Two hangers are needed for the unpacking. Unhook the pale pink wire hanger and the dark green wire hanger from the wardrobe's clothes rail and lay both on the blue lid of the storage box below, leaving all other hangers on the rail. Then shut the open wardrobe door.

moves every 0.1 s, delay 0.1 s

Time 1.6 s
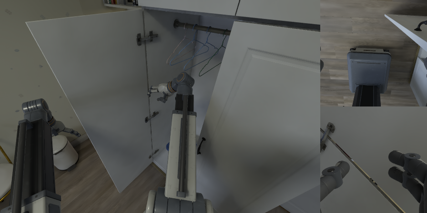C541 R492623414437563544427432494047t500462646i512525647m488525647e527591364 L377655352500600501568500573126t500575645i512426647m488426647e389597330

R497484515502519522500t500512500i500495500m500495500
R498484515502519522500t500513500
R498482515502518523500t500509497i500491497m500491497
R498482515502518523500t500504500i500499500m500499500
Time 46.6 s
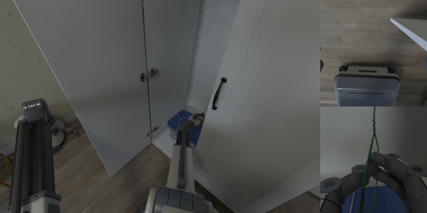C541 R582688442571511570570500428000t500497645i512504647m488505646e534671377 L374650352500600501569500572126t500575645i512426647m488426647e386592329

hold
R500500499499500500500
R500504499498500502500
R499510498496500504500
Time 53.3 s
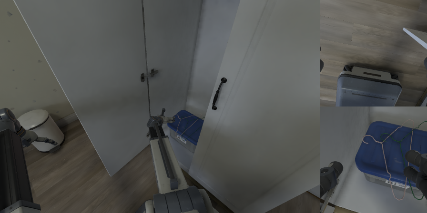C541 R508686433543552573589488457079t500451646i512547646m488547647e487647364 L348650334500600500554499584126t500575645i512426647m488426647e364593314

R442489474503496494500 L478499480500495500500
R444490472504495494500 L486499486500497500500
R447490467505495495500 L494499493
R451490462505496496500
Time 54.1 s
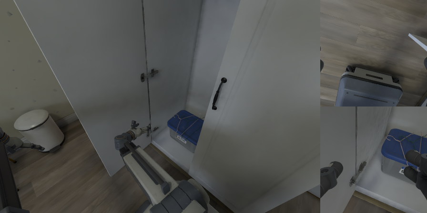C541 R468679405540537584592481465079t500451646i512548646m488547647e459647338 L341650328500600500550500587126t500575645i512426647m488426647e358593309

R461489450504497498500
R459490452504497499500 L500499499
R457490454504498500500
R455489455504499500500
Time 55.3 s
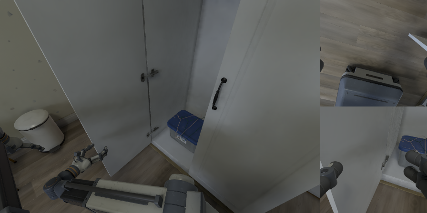C541 R410667355539519590592490463079t500451646i512548646m488547647e412648294 L341650328500600500550500587126t500575645i512426647m488426647e358593309

R467494515508508503500
R478495526508509503500
R493497529506507502500
R506498528503504501500
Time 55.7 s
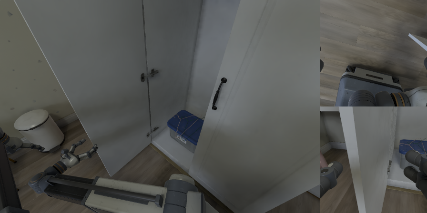C541 R397665361549511587587498451079t500451646i512548646m488547647e392651301 L341650328500600500550500587126t500575645i512426647m488426647e358593309

R517498524
R520498522
R521499520
R519499518
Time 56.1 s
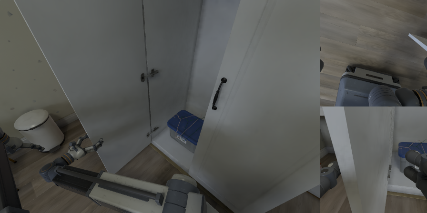C541 R405665372551510586586499449079t500451646i512548646m488547647e396652312 L341650328500600500550500587126t500575645i512426647m488426647e358593309

R515499514
R510498509
R505498505
R502498501
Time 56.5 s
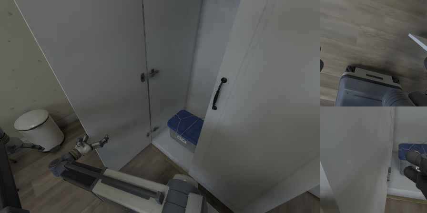C541 R409665377551510586586499449079t500451646i512548646m488547647e400652315 L341650328500600500550500587126t500575645i512426647m488426647e358593309

hold
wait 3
L501497499
hold
hold
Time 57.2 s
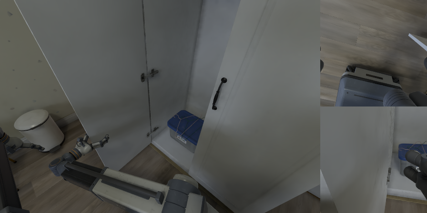C541 R409665377551510586586499449079t500451646i512548646m488547647e401652315 L341650328500600500550500587126t500575645i512426647m488426647e358592309

L501498500
hold
R501499500
R503499498
R505499496t500499500i500501500m500501500
R510500491501501500500
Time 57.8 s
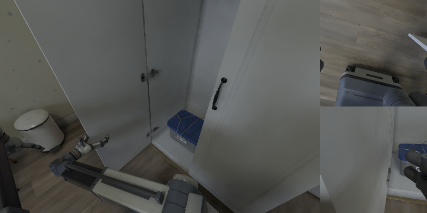C541 R410665376551510586586499449080t500451645i512548646m488547647e401652315 L341650328500600500550500587126t500575645i512426647m488426647e358592309

R515502487501502500500t500499500
R520504484501503500500
R524505483500503500500t500499500i500502500m500502500
R528506481500504500500t500499500
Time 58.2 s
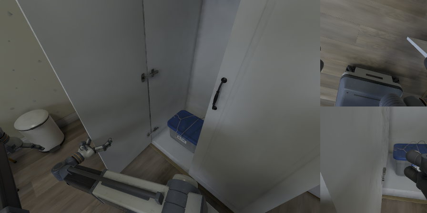C541 R416666371553509584585500447082t500450645i512548646m488548647e405653311 L341650328500600500550500587126t500575645i512426647m488426647e358592309

R532507480501505499500t500498500i500502500m500503500
R535508479501506499500t500498500i500502500
R538508478501506499500t500497500i500502500
R541507479501507499500
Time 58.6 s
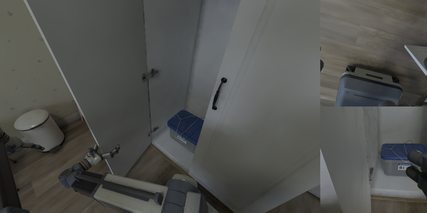C541 R430670362559508581581500441086t500447645i512550646m488551647e414656306 L341650328500600500550500587126t500575645i512426647m488426647e358592309

R543507480501508499500t500497500i500503500m500503499
R544507482501508499500
R544507484501508499500t500498500i500503500m500503500
R544506486501509499500t500499500m500502500
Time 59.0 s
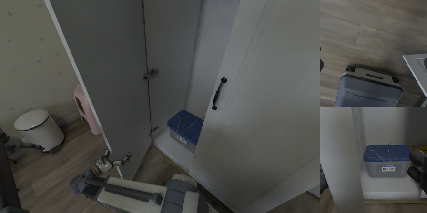C541 R447673354566505575575500434092t500444645i512553647m488553646e426659301 L341650328500600500550500587126t500575645i512426647m488426647e358592309

R545506488501509499500i500502500m500502500
R546505490501509499500i500502500
R547504492501510499500t500499500i500503500m500503500
R547504495501511499500
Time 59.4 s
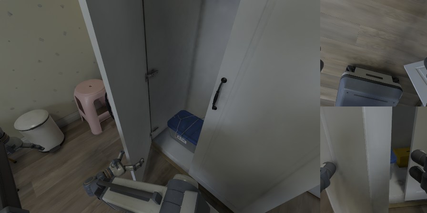C541 R466676349575503566566500425096t500442645i512555647m488555646e439661300 L341650328500600500550500587126t500575645i512426647m488426647e358592309

R547504498501511499500t500499500i500503500m500503500
R547503500501511499500
R547501503501512499500t500498500i500503500m500503500
R547501506501512498500m500502500
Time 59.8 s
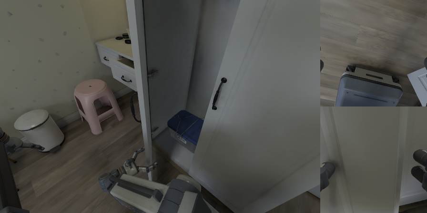C541 R486678348584501554554500416100t500441645i512558647m488558647e451663304 L341650328500600500550500587126t500575645i512426647m488426647e358592309

R546501509501512498500t500497500i500502500m500502500
R544500512501513498500
R541499515501513499500t500498500i500503500m500503500
R537498516501512499500i500502500
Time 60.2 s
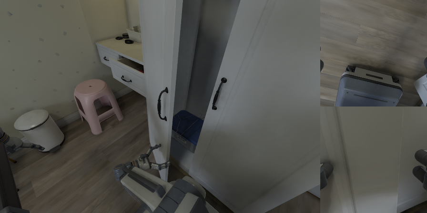C541 R505678352593498537537500407104t500438645i512560647m488559647e462664314 L341650328500600501550500587126t500575645i512426647m488426647e358592309

R534497516501511498500t500498500i500502500
R530497517500510498500
R526497517500509499500i500502500m500501500
R522497516500508499500
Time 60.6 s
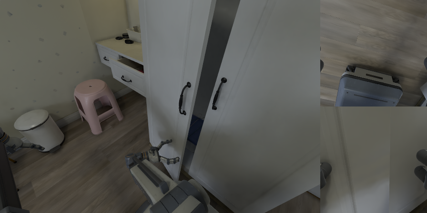C541 R519678359597495522522500402109t500436645i512562647m488562647e470666327 L341650328500600500550500587126t500575645i512426647m488426647e358592309

R519497515501507499500t500499500i500502500m500502500
R516497514501507499500
R514496514500506499500
R513497513500505499500
